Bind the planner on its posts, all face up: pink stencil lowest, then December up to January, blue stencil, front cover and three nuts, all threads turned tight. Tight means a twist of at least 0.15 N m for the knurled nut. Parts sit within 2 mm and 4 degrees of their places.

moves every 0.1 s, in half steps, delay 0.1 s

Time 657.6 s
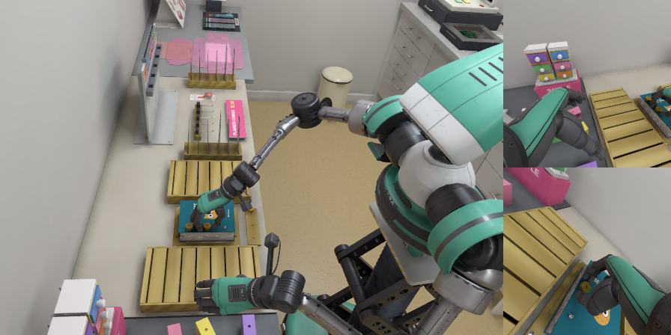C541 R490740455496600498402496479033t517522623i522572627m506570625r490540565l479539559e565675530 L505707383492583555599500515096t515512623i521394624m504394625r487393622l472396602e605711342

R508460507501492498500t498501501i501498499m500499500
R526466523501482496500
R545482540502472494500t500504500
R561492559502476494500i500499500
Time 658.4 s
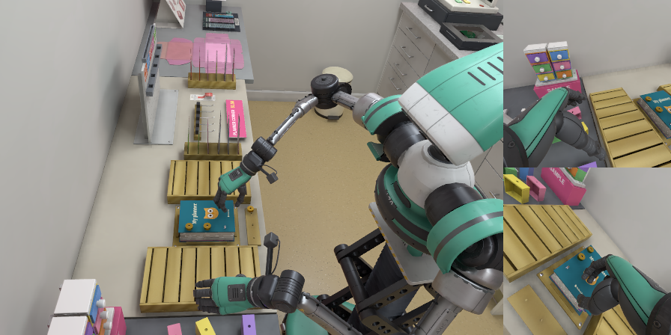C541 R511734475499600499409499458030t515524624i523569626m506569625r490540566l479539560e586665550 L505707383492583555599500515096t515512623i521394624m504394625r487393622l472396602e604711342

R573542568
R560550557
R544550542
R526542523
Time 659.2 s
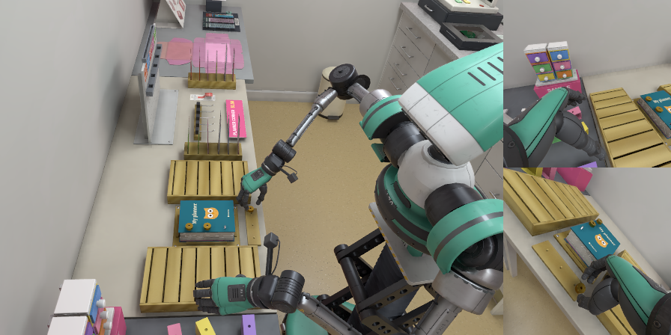C541 R525748489500600500409500458030t515524624i523569626m506569625r490540566l479539560e599660555 L505707383491583555599500515096t515512623i521394624m504394625r487393622l472396602e604711342

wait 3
R500498500
R500496500
hold
hold
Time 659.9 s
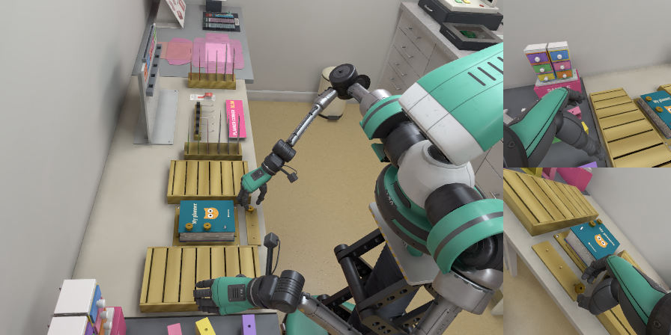C541 R525748489500600500409500458030t515524624i523569626m506569625r490540566l479539560e599660555 L505707383491583555599500515096t515512623i521394624m504394625r487393622l472396602e604711342

R500500500
hold
R500504500
R497508501
R497510501
R499510502
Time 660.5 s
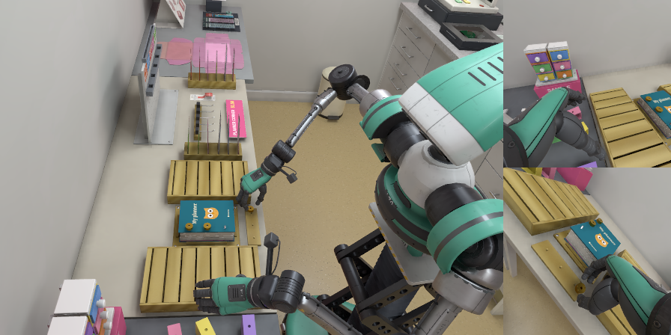C541 R525749489500600500409500458030t515524624i523569626m506569625r490540566l479539560e598661555 L505707383491583555599500515096t515512623i521394624m504394625r487393622l472396602e605711342

R499508502
R500508500
R500510500
R500510500
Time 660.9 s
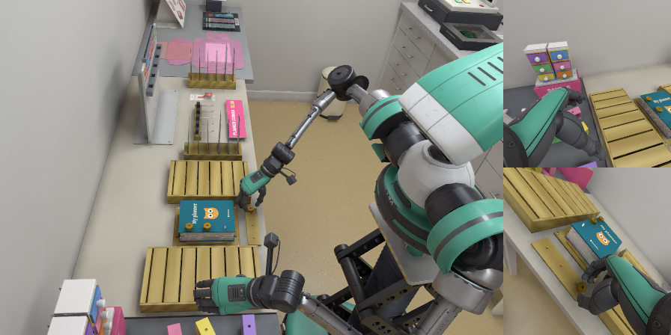C541 R525751489500600500409500458030t515524624i523569626m506569625r490540566l479539560e597662555 L505707383491583555599500515096t515512623i521394624m504394625r487393622l472396602e604711342

R500510500
R500508500
R500504500
hold
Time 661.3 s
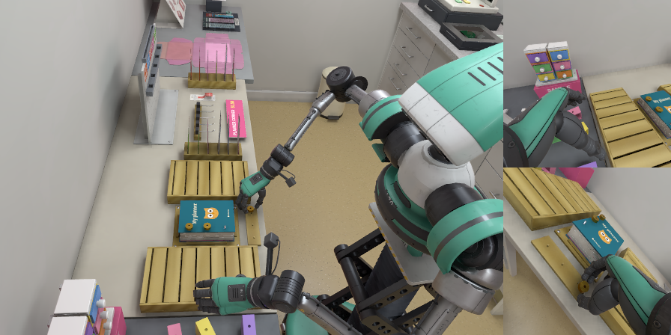C541 R524753489500600500409500458030t515524624i523569626m506569625r490540566l479539560e597662555 L505707383491583555599500515096t515512623i521394624m504394625r487393622l472396602e604711342

hold
R500500500500498500500t500501501i500496500m500497500
R500500500500494500500t500503501i500493500m500495500
R500500500500492500500t500504500m500495500
R500500500500492500500t500506500i500493500m500495500
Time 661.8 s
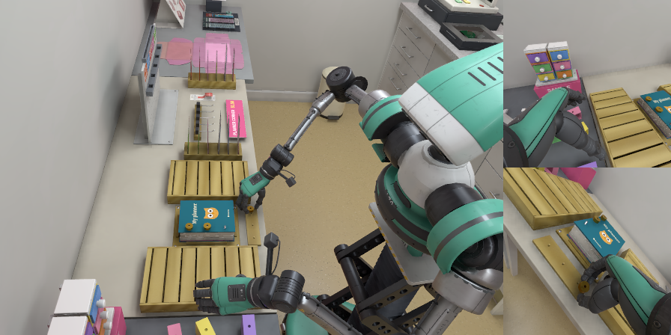C541 R524753489500600500411500455022t515526625i523563626m506565625r490540566l479539560e597662555 L505707383491583555599500515096t515512623i521394624m504394625r487393622l472396602e605711342

Rt500506500i500493500m500495500
R500500500500496500500t500500499i500498499m500495500
Rt500505498i500495498m500498499
Rt501516495i499491497m500495497r500501498l500500498
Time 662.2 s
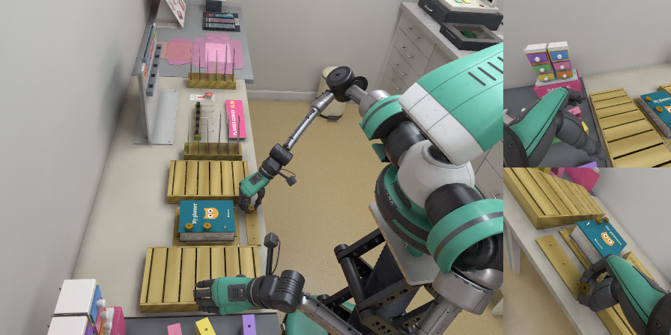C541 R524753489500600500412500452019t515527624i524560626m506561626r490540566l479539560e597662555 L505707383491583555599500515096t515512623i521394624m504394625r487393622l472396602e605711342

Rt502525492i498488496m499492495r500500497l501500497
Rt502520495i498490497m499492497
R502496501r500500497l501501497
R502486501m500491496r500500497
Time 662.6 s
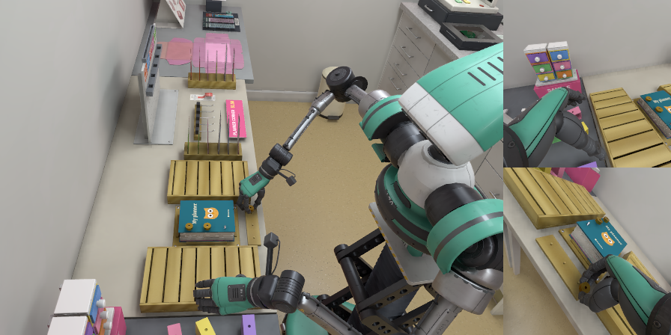C541 R524753489500600500412500452015t515530624i524559626m506562625r490540563l479539557e597662555 L505707383492583555599500515096t515512623i521394624m504394625r487393622l472396602e604711342

R500470500t503518494i497489496m500490495l500500498
R499446497500494500500t503519494r500500497l500500498
R498426495500486500500l500500498
R487428482500476500500t502522493i498488496m500490496r500501497l500501498
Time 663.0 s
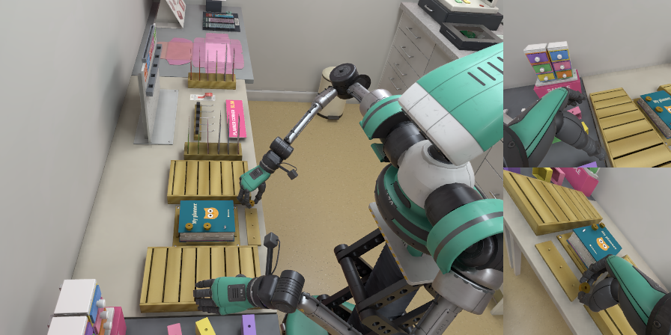C541 R524742489500600500415500448015t515530624i524559626m506561625r490540559l479540554e600658556 L505707383492583555599500515096t515512623i521394624m504394625r487393622l472396602e604711342

R471440463500468500500t502523492i498487495l500501498
R454464440501468498500t502525491m500488495
R443484425501476498500i497487495r499501499l500501499e420530468
R437496418500488500500l500501499
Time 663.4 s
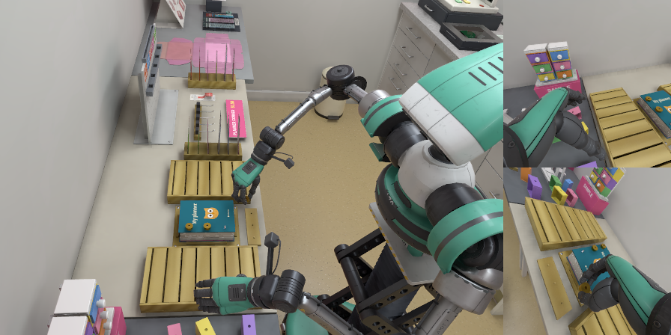C541 R515734477501600500428501431014t515530624i524558626m506561625r490541557l478541552e590662552 L505707383491583555599500515096t515512623i521394624m504394625r487393622l472396602e605711342

R437498418r499501499
R445500426
R452498439
R470498461r500501499
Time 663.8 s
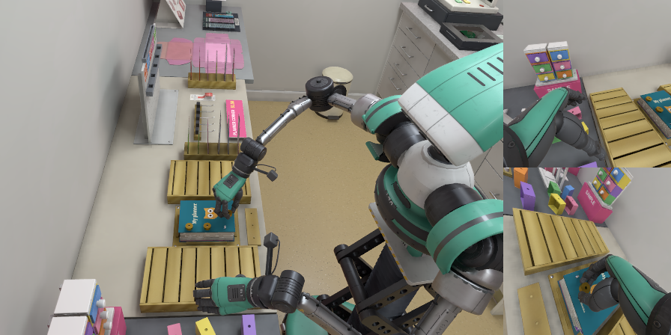C541 R503734461501600500429501430014t515530624i524558626m506561625r490542556l478542551e574668541 L505707383491583555599500515096t515512623i521394624m504394625r487393622l472396602e604711342

R486498482
hold
R500500500
hold
hold
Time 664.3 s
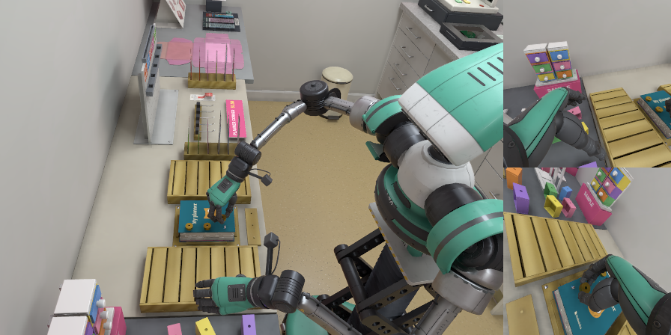C541 R501734459500600500428500430014t515530624i524558626m506561625r490542556l478542551e572669540 L505707383491583555599500515096t515512623i521394624m504394625r487393622l472396602e604711342

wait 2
R503500499
R505502498
R506506496
R505506493
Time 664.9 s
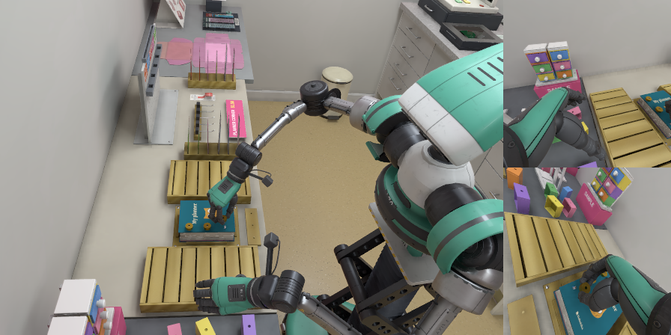C541 R502735458500600500428500430014t515530624i524558626m506561625r490542556l478542551e572669540 L505707383492583555599500515096t515512623i521394624m504394625r487393622l472396602e604711342

R505506491
R507506492
R507506494
R506506496
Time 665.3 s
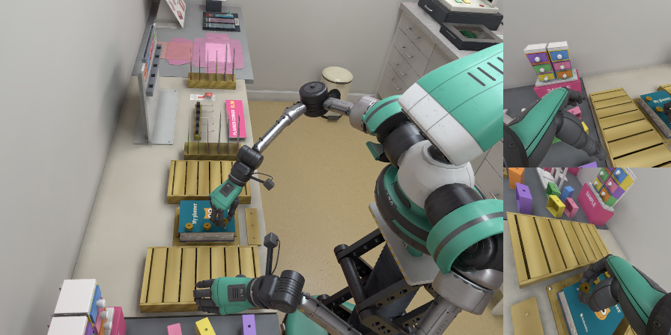C541 R503736457500600500428500430014t515530624i524558626m506561625r490542556l478542551e572670539 L505707383492583555599500515096t515512623i521394624m504394625r487393622l472396602e604711342

R503508497
R501510498
R501510498
R500510500
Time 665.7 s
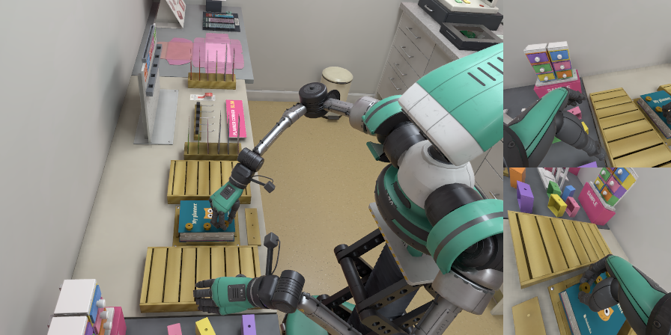C541 R503738456500600500428500430014t515530624i524558626m506561625r490542556l478542551e571671539 L505707383492583555599500515096t515512623i521394624m504394625r487393622l472396602e604711342

R500510500
R500510500
R502506501
R500498500
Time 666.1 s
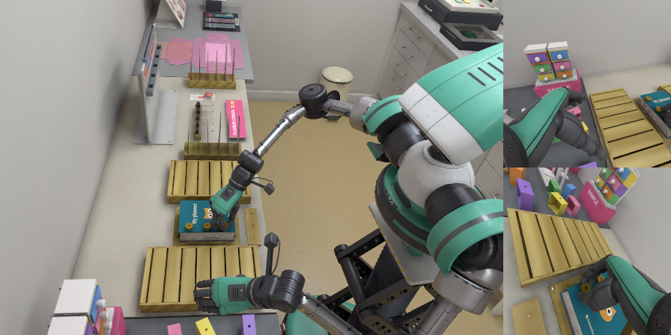C541 R503740456500600500428500430014t515530624i524558626m506561625r490542556l478542551e571671538 L505707383491583555599500515096t515512623i521394624m504394625r487393622l472396602e604711342

hold
R500500500
hold
hold
hold
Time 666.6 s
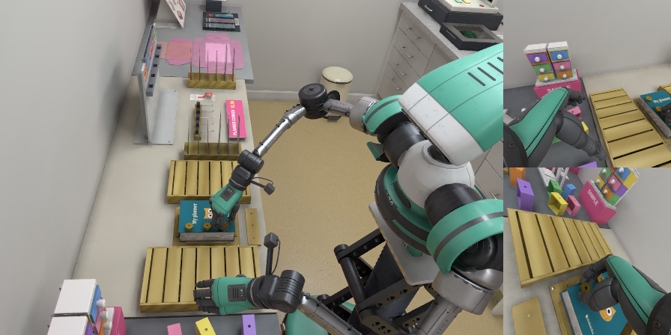C541 R503739456500600500428500430014t515530624i524558626m506561625r490542556l478542551e571671538 L505707383491583555599500515096t515512623i521394624m504394625r487393622l472396602e604711342

R500500500500534500500t503524491i498489496r500501500
R500500500500570500500t503522492i498490496m499489495
R500500500502588501500t502521493m499490496
R498500499502598501500t502520494i498491497
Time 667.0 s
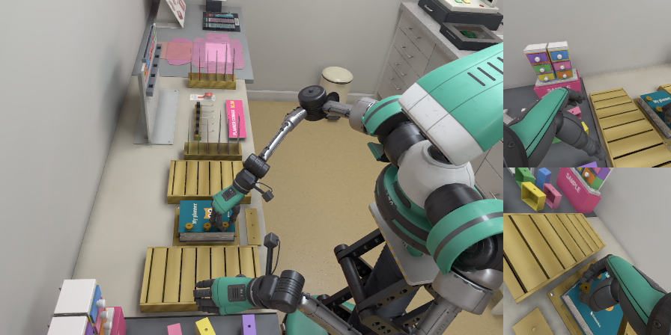C541 R503739456501600500406501466014t515530624i524558626m506561625r490543556l478542551e570674537 L505707383491583555599500515096t515512623i521394624m504394625r487393622l472396602e604711342

R497500501501602503500t502518494
R497500501501602503500i498491497m500491496
R497500501502602501500
R497498503502602501500t501518494i498492497
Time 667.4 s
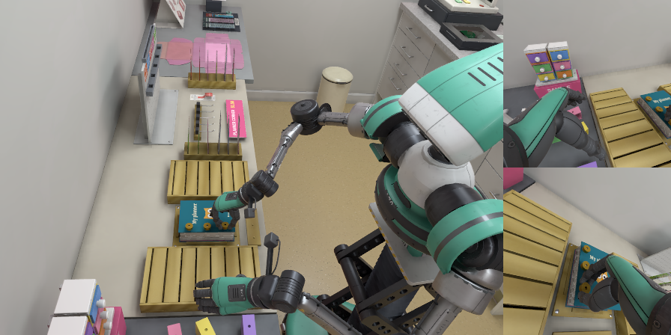C541 R503740456500600499408500540015t515530624i524558626m506561625r490543556l478542551e564683524 L505707383491583555599500515096t515512623i521394624m504394625r487393622l472396602e604711342

R497498503502602501500
R499498502503602499500e471526412
R501498503503576499500
R502498501503534499500
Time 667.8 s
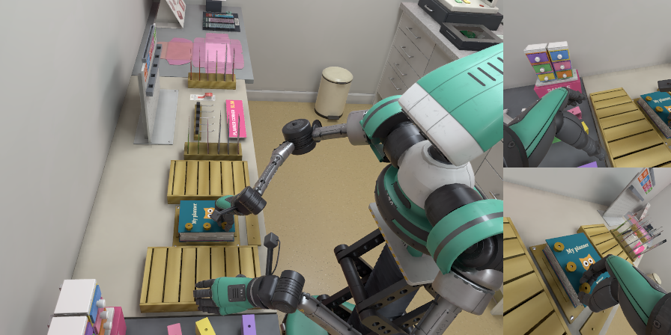C541 R502740457500600500455500589015t515530624i523558626m506561625r490543556l478542551e558689508 L505707383492583555599500515096t515512623i521394624m504394625r487393622l472396602e604711342

R502498501500508500500
hold
Rt502517495m500492496
R502498501501496498500t501508498i499496499m500496499
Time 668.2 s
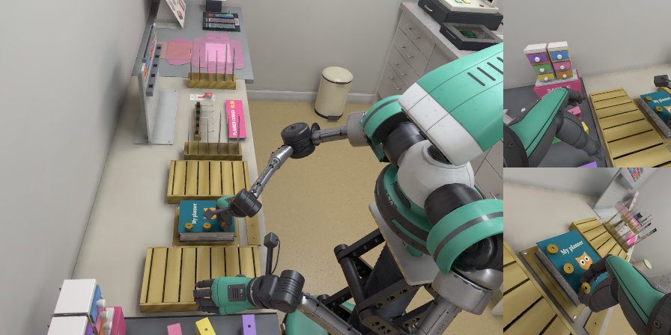C541 R502740457499600500459500591015t515530624i524558626m506561625r490543556l478542551e558690507 L505707383491583555599500515096t515512623i521394624m504394625r487393622l472396602e604711342

R502498501500492500500t499500500i500501500m500500501
R503500499500488500500t500499500m500501500
R507500498500486500500t500499500i500501500m500502500
R507500498500460500500t500498499i500501499m500502499
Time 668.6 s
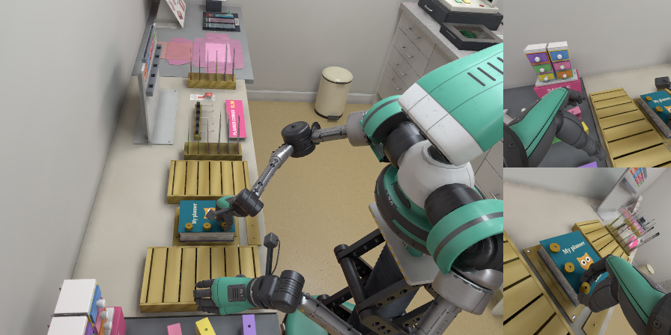C541 R503740457500600500451500587019t515528625i524561626m506563626r490543556l478542551e558689508 L505707383492583555599500515096t515512623i521394624m504394625r487393622l472396602e604711342

R504500500500422500500t500497499i499502499m500503499
R504498501498398499500t500494500i500510499m500507500r500499502l500499501e529464588
R504498501499392497500t500497500i499511499m500506500r500498506l501498505
R504498501498392499500i500508499r500498504l500498504
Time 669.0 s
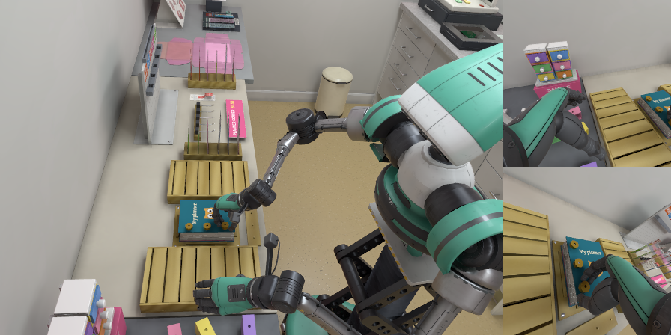C541 R503740457500600500411500546029t515524624i524567625m506568625r490542557l478541551e562685520 L505707383492583555599500515096t515512623i521394624m504394625r487393622l472396602e604711342

R502500501498390499500i500501500r500497504l501498504e542458576
R499500502498394499500r500498504l501499504
R499500502498400499500i500498501l501500504e525460542
R499498502498406499500t500501500i500498500m501498500r500501504e512456526
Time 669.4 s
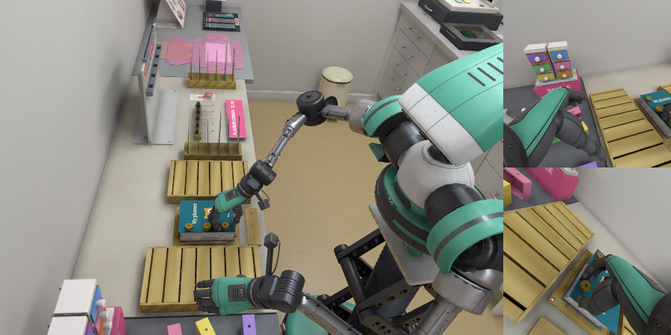C541 R504740457501600501408501460032t515524624i524571625m506570625r490539564l479539558e571674537 L505707383492583555599500515096t515512623i521394624m504394625r487393622l472396602e604711342

R499496504496416500500t500503500i500499500m500499500r500501502
R497496503496424500500t500499500i500499500l500500501
R497498503498426499500t500503500i500495500m500496500
R496500500498424499500
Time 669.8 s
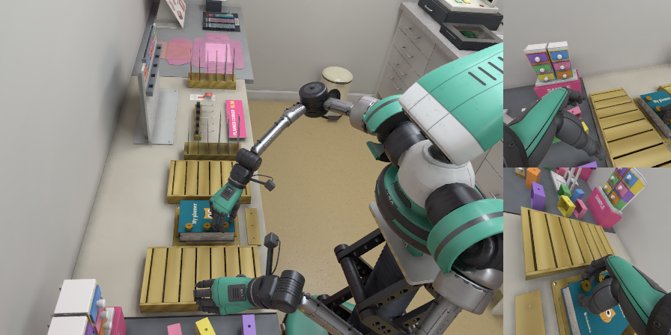C541 R504740458501600501447501415029t515525624i524569625m506569625r490540566l479539560e571670538 L505707383491583555599500515096t515512623i521394624m504394625r487393622l472396602e605711342

R496500499498422499500i500495500m500496500
R500500500498446499500t500503501i500495500m500495500
R501498498497486501500i500501500m500501500
R502498501499526502500t500503500i500501500e508486514
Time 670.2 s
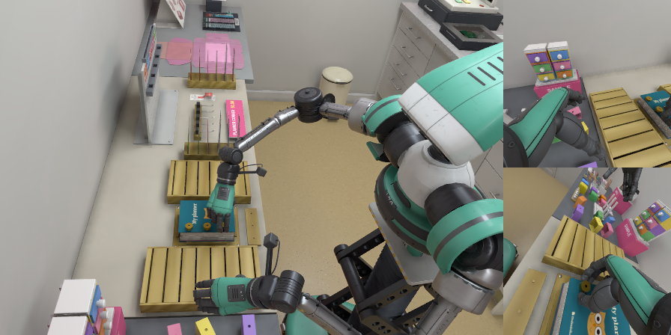C541 R503740457500600499481500402021t515528625i524564626m506564625r490540566l479539560e567673534 L505707383492583555599500515096t515512623i521394624m504394625r487393622l472396602e605711342

R503500503502556501500t500505500m500502500
R502500501502570501500t500505500
R503500499500574500500t500505500
R501500498500574500500t500502499i500498499m500498499
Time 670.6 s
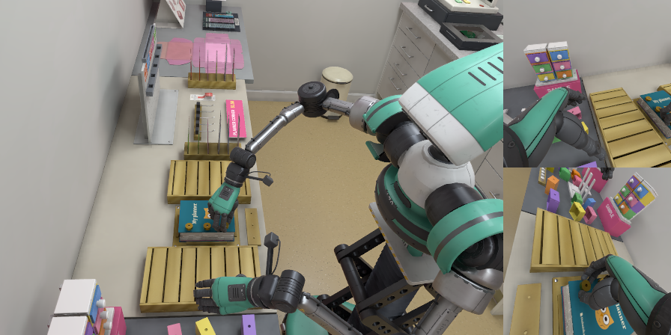C541 R504740457500600500438500422019t515532625i524566626m506567626r490540566l479539560e571669539 L505707383491583555599500515096t515512623i521394624m504394625r487393622l472396602e605711342

R501500498500578500500t501510496i499493498m500494498r500500499l500500498
R501498498499584502500t502518493i499489497m500490496r500500497
R498498499501590503500t503522492i498488497m500489496l501500497
R498498499502594501500m499489496r500500497
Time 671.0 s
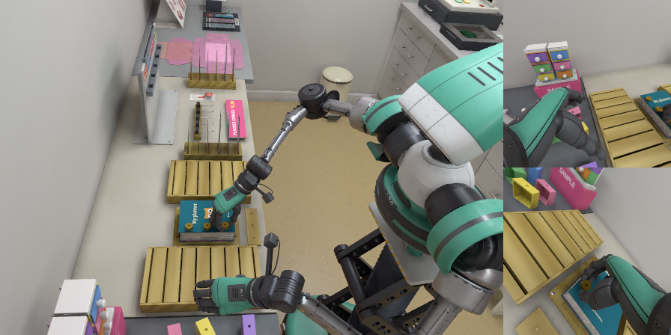C541 R504740457500600500404500472016t515534624i524564625m506566625r490540563l479539558e570673537 L505707383492583555599500515096t515512623i521394624m504394625r487393622l472396602e604711342

R498496499502596501500r500500497l501501497
R498498499501596503500
R497498501501594503500m500490496r500500497l500500498
R497496501502594501500r500501497l500500498e463528424
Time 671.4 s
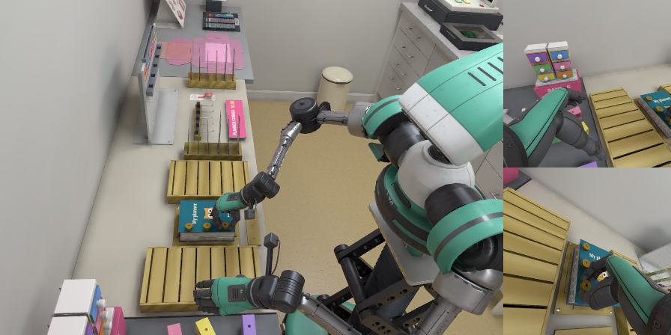C541 R504740456500600499409500542015t516534624i524564625m505565625r490540560l479540555e563681524 L505707383491583555599500515096t515512623i521394624m504394625r487393622l472396602e604711342

R497496501502594501500t500512496i499494498m500495498r500500499l500500499
R497496501502594501500t500501500i500499500m500499500r500500501l500500501
R500498500501574498500t500499500i500501500m500501500
R502498501501528498500i500502500m500502500
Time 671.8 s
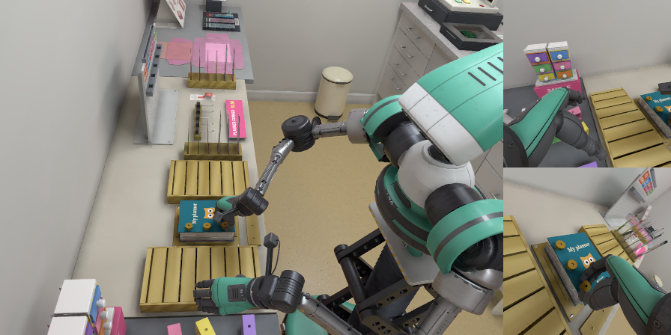C541 R503740456500600499454500589018t516532625i524564626m505565625r490540560l478540555e557687508 L505707383492583555599500515096t515512623i521394624m504394625r487393622l472396602e604711342

R504498501502478501500t500499500i500503500m500503500r500500501e501488520
R503496503500432500500t500498500i500503500m500503500
R503498503500404500500t499493500i500505500m500505500r500500502l501500502
R503500503500394500500t499492499i500503500m500502500r500500503l500500502e534464590
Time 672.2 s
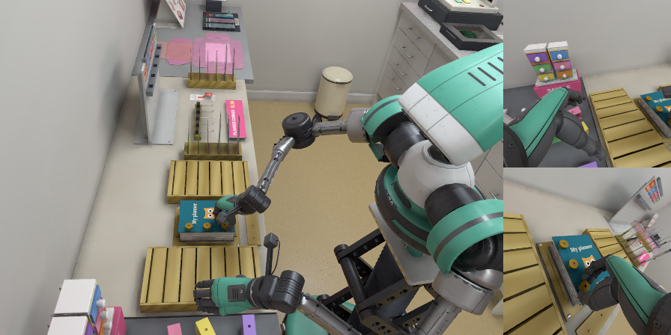C541 R503740456500600500422500563025t516529625i524568626m505569625r490540561l479540555e560683518 L505707383492583555599500515096t515512623i521394624m504394625r487393622l472396602e604711342

R501500503499392497500t499494500m501500500r500501503l500500503
R502500501499392497500t500498500m501499500r500500502
R504500501498394499500r500500502
R504498501498396499500l500500501e534460551
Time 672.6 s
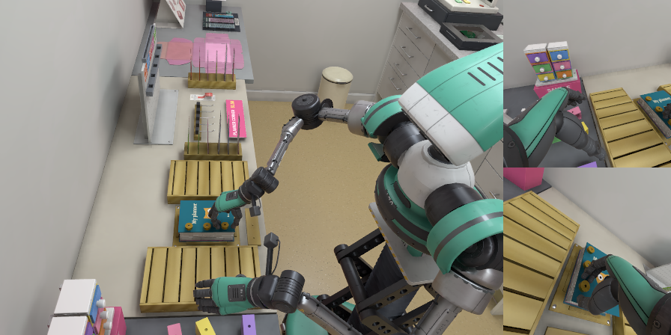C541 R504740457501600501401501488031t515523624i524570626m506570625r491540564l478540558e569676534 L505707383492583555599500515096t515512623i521394624m504394625r487393622l472396602e604711342

R502498501496400499500r500500502
R499498502496412499500e508466518
R497498501497422501500
R497498501497426501500t500502500i499498500l501499501
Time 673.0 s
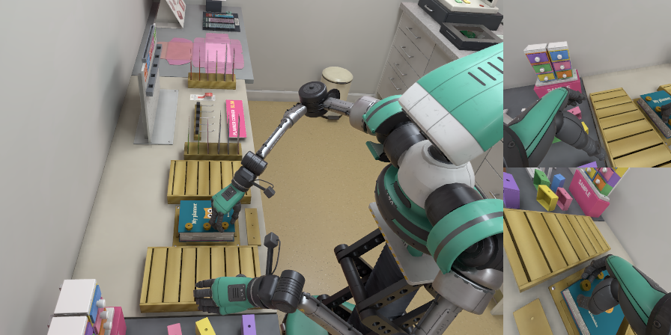C541 R504740457501600501430501429031t515524624i524570626m506570625r491540566l478540559e571669539 L505707383491583555599500515096t515512623i521394624m504394625r487393622l472396602e605711342

R497498501498428499500t500508498i499495499m500497499r500500498l501500500
R497498501498428499500t500503500i500498500m500499500r499500500
R498498499498420499500t500507498i500496499m500496499r499500498l500500499
R500500500498408499500t500501501i500501500m500497501r500500501l500499501
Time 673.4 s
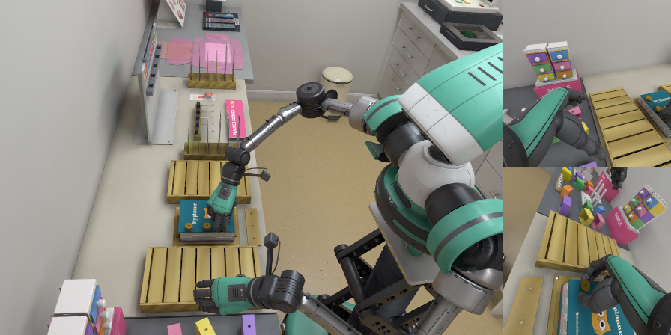C541 R503740458500600501478501402024t515529624i524567625m506568625r490540565l479540559e567671535 L505707383491583555599500515096t515512623i521394624m504394625r487393622l472396602e604711342

R499500497497420501500m500496501
R501500498498458499500t500500501m500502500l500500501
R500498500500488500500t500503501
Rt500504499i500499500m500497499
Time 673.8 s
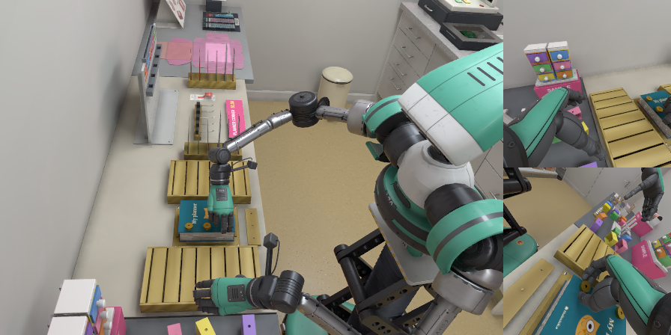C541 R503740457500600500515500401022t515530624i524568625m506567625r490540566l479539560e562673528 L505707383492583555599500515096t515512623i521394624m504394625r487393622l472396602e604711342

Rt501512496i499494499m500491498r500500497l500500498
Rt502519493i499490498m499487497l501500497
R501500498500504500500t502516494i499493498m499490497r500500497
R503500499500538500500t501517494i499493498m499489496r500500497l501501497e514490525
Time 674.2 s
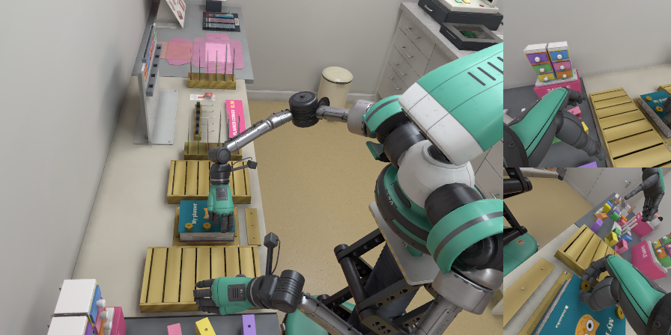C541 R503740457500600500514500401016t516533624i523564625m506564625r490540563l479539557e563673528 L505707383492583555599500515096t515512623i521394624m504394625r487393622l472396602e604711342

R502502501502576501500t500513496i500496499m500492498r500500497
R502500501502586501500r500500497l500500498
R502500501500580500500t500515495i499495499m500492497r500500497l500500498
R502502501500574500500t501517494i499494498m500490496l500500498
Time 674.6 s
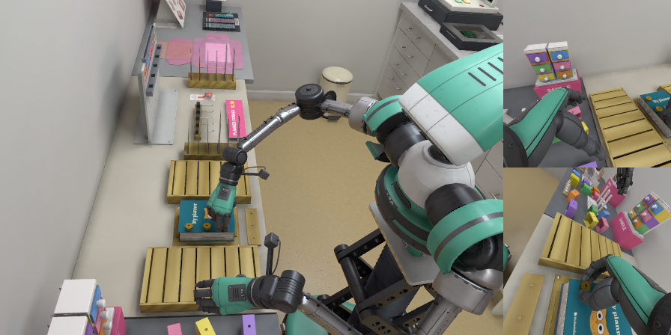C541 R503740457500600501464501407016t516533624i524564625m506564626r491540560l479540555e568670535 L505707383491583555599500515096t515512623i521394624m504394625r487393622l472396602e604711342

R502502501500572500500t501519493i499493498m500488495r500501497l500501498
R502502501500574500500i499492498l500501498
R502502501500574500500t501519493
R502502501502582501500r499501499l500501498
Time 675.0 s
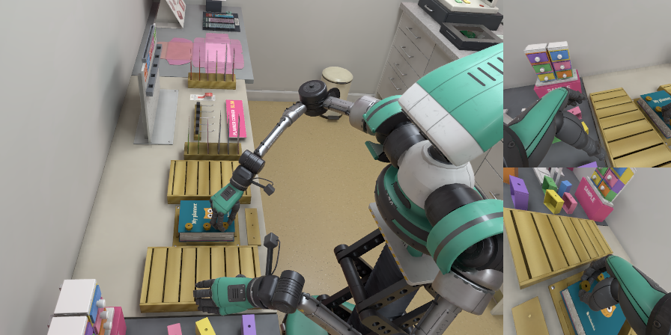C541 R503740457500600500417500444015t516534623i524564625m506564625r491541557l479541552e571669539 L505707383492583555599500515096t515512623i521394624m504394625r487393622l472396602e604711342

R500502500502596501500
R501502498502604501500
R498500499502608501500r500502499e458534437
R498500499502610501500
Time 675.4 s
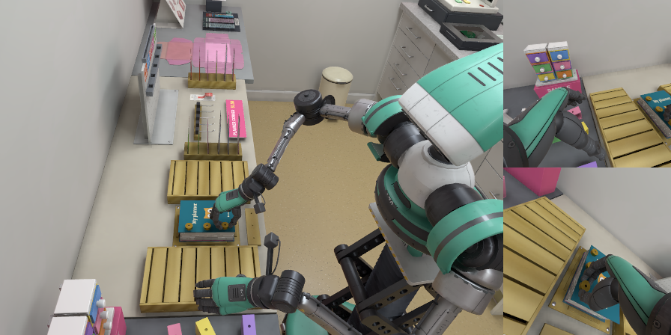C541 R504740457500600499400500506015t516533624i524564625m506564625r490542557l478542551e568675534 L505707383491583555599500515096t515512623i521394624m504394625r487393622l472396602e604711342

R498500499502610501500t500518494i499493498m500489496e454534414
R498500499503610499500t500509497i499497499m500495498r500499500
R498500499503610499500t500501500i500501500m499500500
R500500500503576499500t501500500m500501500
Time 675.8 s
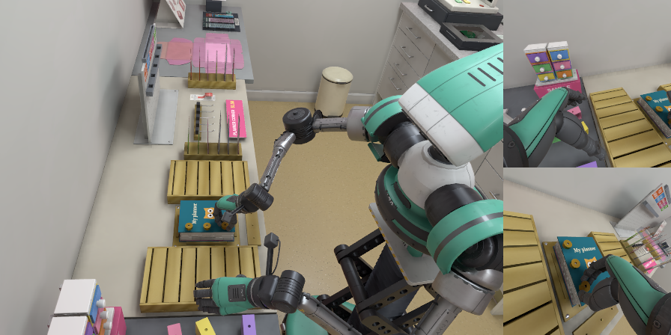C541 R503740456499600499444500583017t515531624i523563625m506564625r490542556l478542551e557684512 L505707383491583555599500515096t515512623i521394624m504394625r487393622l472396602e604711342

R503500499501524498500t501500500i500502500m500502500
R502498501501470498500t501499500i500503500m500502500e503484525
R503498503501426498500t500497500i500504500m500503500
R503498503501402498500t500493500i500505501m500505500r500499504l500500503
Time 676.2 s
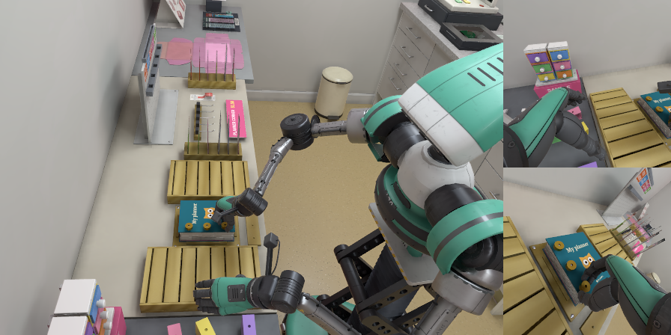C541 R503740456499600500433500574022t516530624i523567625m506567625r490542556l478542551e558682515 L505707383491583555599500515096t515512623i521394624m504394625r487393622l472396602e604711342

R503500503499394497500t499494500i500503501m500504500l500499503e536466586
R501500503499394497500i500501500m500502500r500499507l501498506
R501500503498394499500l500499503
R502500501498394499500r500500504l501498503e542462563
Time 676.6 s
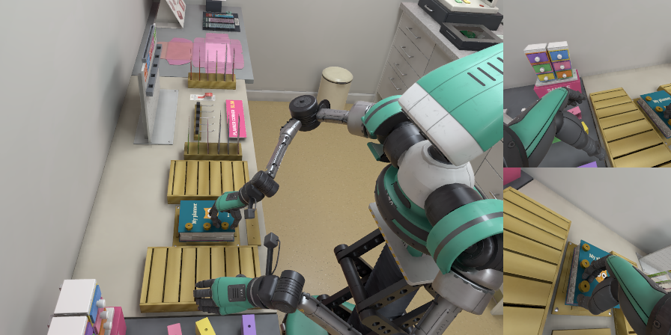C541 R503740457500600500401500514031t515524624i523570625m506570625r490541562l479540555e564677528 L505707383492583555599500515096t515512623i521394624m504394625r487393622l472396602e604711342

R501500503498396499500r500500502l500499503
R499498502498406499500r500500502e518464531
R499498502498418499500
R497498501498426499500l500500501
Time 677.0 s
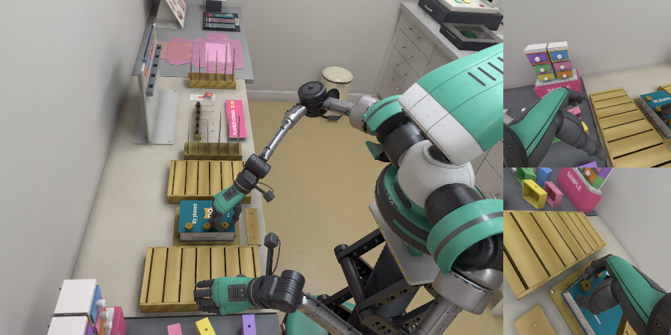C541 R504740457501600501422501438031t515524624i523569625m506570625r490540565l478539559e570668539 L505707383492583555599500515096t515512623i521394624m504394625r487393622l472396602e604712342

R496498500498430499500t500503500m500498500
R497498501498430499500t501510498i500496499m500495498r500500499l501501499
R497496501498430499500t500503500i500499500m500498500r500500501l501500500
R497498501498422499500t500507499i500496500m500496499r500500499l501500499
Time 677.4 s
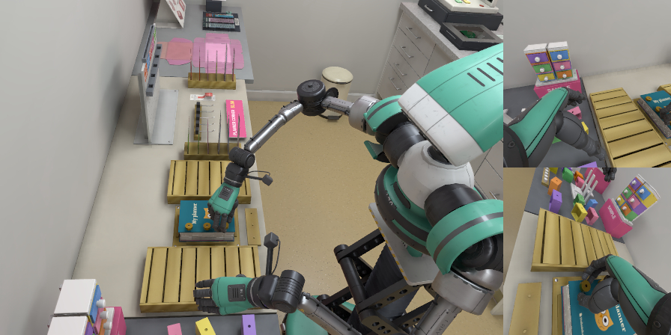C541 R503740457500600501458501409023t516529623i523568625m506567624r490541565l479539559e569668538 L505707383491583555599500515096t515512623i521394624m504394625r487393622l472396602e604712342

R496500499498410499500t499500501i500498501m500501501r500500501l500500501
R499500497498424499500t499502501i500497501e465514452
R501500498498468499500t500501501i500501500
R502498501499518502500t501505499i500496499m500496499r500500499
